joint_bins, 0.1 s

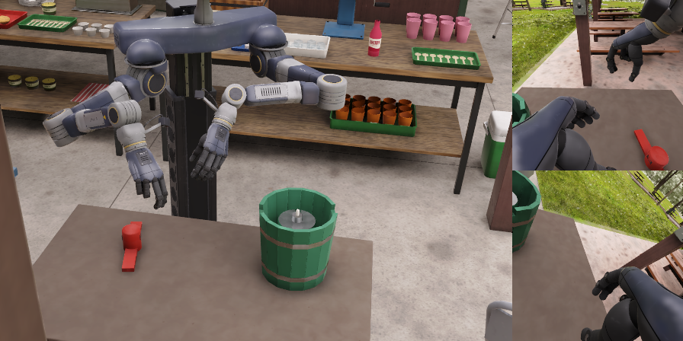R joints 71 75 -67 102 69 -79 13, 507 -327 290, 1 -1 -100, 98 18 1, 50, tips 15 14 124, 24 79 125, 7 80 125, -10 40 66, -21 39 60. L joints 10 89 -90 110 -132 60 -72, 380 -165 285, -15 -55 -82, -97 25 0, 78, tips 15 -1 124, 21 -93 126, 4 -93 125, -12 -94 122, -27 -95 107. Torso joints 571. Base. Camera 1901 -690 1236, -77 37 -51, 42 91 3

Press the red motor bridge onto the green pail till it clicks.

137 126 132 122 134 127 112 135 128 128 128 128 128 128 128 128 128 128 128 128 128 128 128 117 123 123 116 125 118 122 207 128 128 128 128 128 128 128 128 128 128 128 128 128 128 128 129 128 128 128
